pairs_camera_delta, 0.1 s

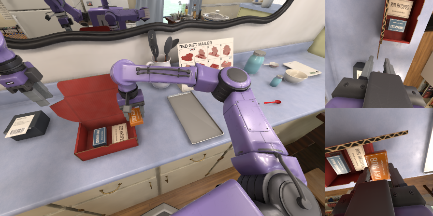R -121 32 553, 1 69 72, 95 -22 20, 55. L -433 -33 462, 6 66 75, 26 71 -65, 32. Base. Camera 554, 0 -69 -72

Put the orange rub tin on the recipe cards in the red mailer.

R: position x=-65 y=+22 z=-7 rotation rx=+0.1 ry=-0.4 rz=+0.3 grip=-13 | L: position x=+0 y=+0 z=+0 | base forward=+0 left=+0 turn_left=+0.0
